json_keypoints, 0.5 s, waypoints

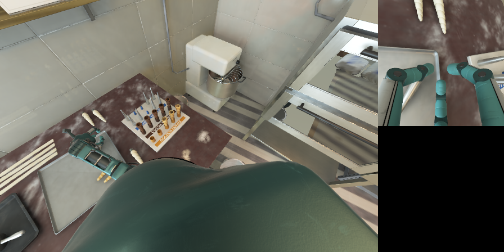R 632 287 864, 67 -24 -70, -25 -96 9, 26, tips 0 -22 152, 18 11 152, -18 11 153. Base. Camera 89 -32 1534, 44 -24 -87, -48 -88 0
{"arm": {"points": [551.2, 316.5, 948.2, 637.4, 309.7, 861.8, 625.7, 265.1, 866.1], "thumb": [0.0, -22.0, 152.5], "index": [18.4, 10.6, 152.2], "middle": [-18.3, 10.5, 152.6]}, "base": [0.0, 0.0, 0.000]}

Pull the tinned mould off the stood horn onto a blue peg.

{"arm": {"points": [507.4, 350.0, 915.5, 603.4, 340.3, 839.6, 598.0, 292.0, 856.5], "thumb": [0.0, -24.3, 152.5], "index": [21.4, 11.7, 152.4], "middle": [-20.8, 12.4, 152.7]}}
